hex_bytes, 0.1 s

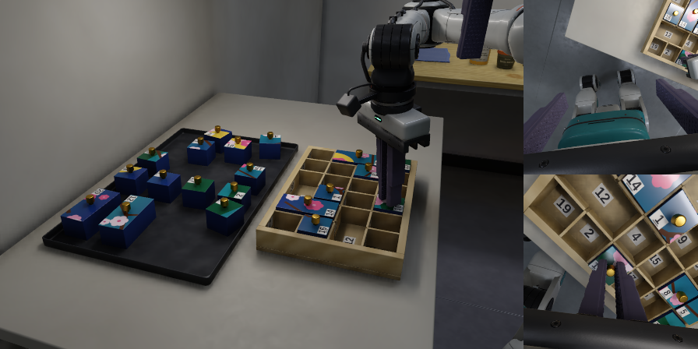R 217 418 693, 11 99 5, -36 0 93, 13. L 236 122 440, 0 100 0, -19 0 98, 128. Base. Camera 484, 0 48 88, 100 1 0

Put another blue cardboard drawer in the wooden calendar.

800800800800800800C0C800800800800800800000800800800
